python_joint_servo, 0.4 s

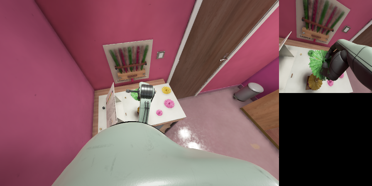R joints 23 7 140 7 -109 10, 501 -120 388, 8 15 -99, 90 -43 1, 7, tips 23 37 128, 24 72 131, 8 54 76, -14 52 67. Torso joints 828. Base. Head -14 55. Camera 100 -18 998, 56 -14 -82, -24 -97 0
arm.servo_j([0.400, 0.129, 2.440, 0.118, -1.903, 0.178])
arm.gripper.move(0.007)
arm.move_thumb(0.023, 0.037, 0.128)
arm.move_index(0.024, 0.072, 0.131)
arm.move_middle(0.008, 0.054, 0.076)
arm.move_ring(-0.014, 0.052, 0.067)
torso.move(0.828)
base.move(0.000, 0.000, 0.000)
head.move(-0.245, 0.961)

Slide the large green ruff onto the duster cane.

arm.servo_j([0.552, 0.086, 2.489, 0.274, -1.945, 0.043])
arm.gripper.move(0.000)
arm.move_thumb(0.023, 0.042, 0.126)
arm.move_index(0.025, 0.066, 0.128)
arm.move_middle(0.008, 0.055, 0.076)
arm.move_ring(-0.014, 0.051, 0.067)
base.move(0.000, 0.000, 0.001)
head.move(-0.246, 0.961)
